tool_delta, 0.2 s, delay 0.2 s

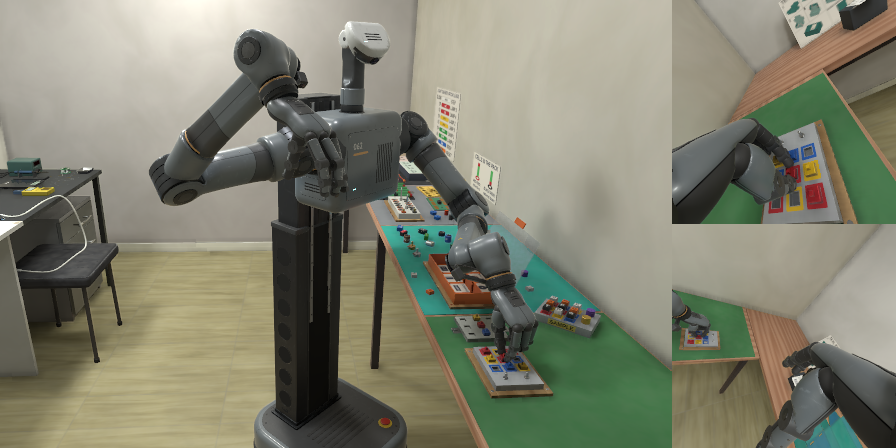R -34 210 807, 0 100 0, 74 0 -67, 96, tips 17 -13 122, 29 106 123, 6 107 125, -18 107 121. L 378 606 901, -1 100 -5, -42 4 91, 2, tips 16 -32 124, 24 -58 125, 6 -44 68, -13 -42 60. Base. Camera 644, 1 34 94, 100 -2 0

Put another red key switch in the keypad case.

R500500500 L500500499500500500503t500503500i500497500m500500500r500500501 B500500500
